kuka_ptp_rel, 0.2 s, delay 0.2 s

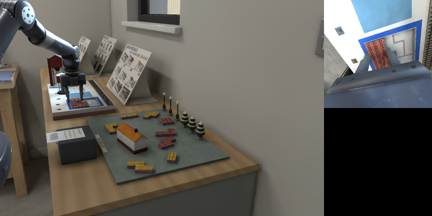R joints -52 59 55 0 66 141, 428 467 54, 1 -1 -100, 100 2 1, 50. Torso joints 512. Base. Camera 317 -851 452, 37 87 -33, 92 -39 1

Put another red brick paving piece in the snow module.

PTP_REL {A1 -0.10, A2 0.08, A3 0.00, A4 0.00, A5 -0.07, A6 0.10}
GRIP(44.4)
